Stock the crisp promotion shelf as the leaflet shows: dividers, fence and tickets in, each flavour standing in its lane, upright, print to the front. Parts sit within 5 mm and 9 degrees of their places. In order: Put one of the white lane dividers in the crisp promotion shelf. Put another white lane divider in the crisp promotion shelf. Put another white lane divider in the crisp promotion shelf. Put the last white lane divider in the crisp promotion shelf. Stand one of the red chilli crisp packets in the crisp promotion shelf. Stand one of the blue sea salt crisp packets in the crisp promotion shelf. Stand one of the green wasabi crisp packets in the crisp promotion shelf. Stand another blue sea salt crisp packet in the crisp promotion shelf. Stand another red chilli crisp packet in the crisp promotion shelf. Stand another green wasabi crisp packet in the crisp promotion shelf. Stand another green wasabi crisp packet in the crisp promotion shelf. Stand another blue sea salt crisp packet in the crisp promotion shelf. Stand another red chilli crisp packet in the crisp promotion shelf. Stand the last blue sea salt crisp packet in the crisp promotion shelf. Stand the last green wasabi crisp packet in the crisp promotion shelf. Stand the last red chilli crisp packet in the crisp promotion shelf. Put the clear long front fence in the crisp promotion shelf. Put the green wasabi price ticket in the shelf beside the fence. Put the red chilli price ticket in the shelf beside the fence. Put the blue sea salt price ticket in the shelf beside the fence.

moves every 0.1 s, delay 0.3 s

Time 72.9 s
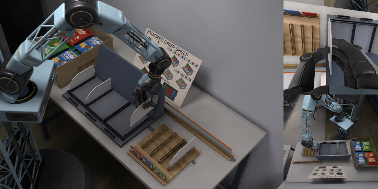C546 R502821554475596489431490572000t500487676i530508678m500509678r470510677e445673532

R458512533
R462517528e498499519
R472519521
R482520513
R492519506
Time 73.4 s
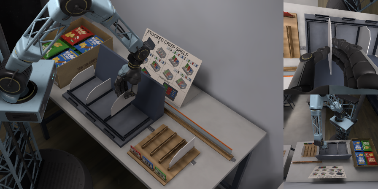C546 R478826573475596489431490572000t500487676i530508678m500509678r470510677e438667542

R497517502
R499510500
R500504500
R500501500
hold
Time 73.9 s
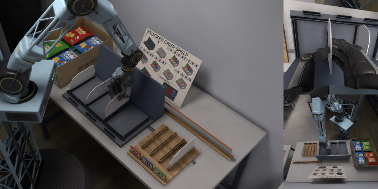C546 R471836579474596489431489572000t500487676i530508678m500509678r470510677e442671548

hold
hold
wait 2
R500501499500501500500
R501502499500502500500
R501502499500502500500
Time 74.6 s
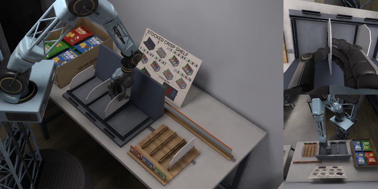C546 R471837579474596489431489572000t500487676i530508678m500509678r470510677e443671548

R500501499500502500500
R500501499500502500500
R500502499
R500504499500501500500t500509496i500496499r500495498
R500504499
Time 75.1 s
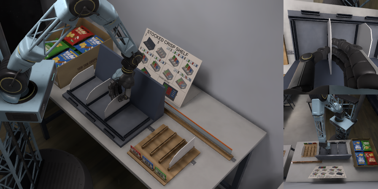C546 R471837578474596490433489574000t500487676i530508678m500509678r470510677e444672548

R500504499500501500500
R500505500
R500506500
R500505500
R500505500
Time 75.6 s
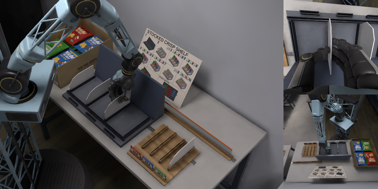C546 R471839578474596491435489575000t500487676i530509679m500509678r470509677e445673548

R500505500
R500505500
R500504500
R500505500
R500504500
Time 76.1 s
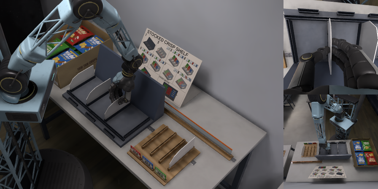C546 R472843578474596491435489575000t500487676i530508679m500509678r470509677e447675549

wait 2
Rt500506498i500497499m500495498r500496499
R500500500t500502499i500499499m500498499r500499499
Rt500499500i500501500m500501500r500501500
hold
Rt500499500i500501500m500501500r500501500
Ri500501500m500501500r500501500
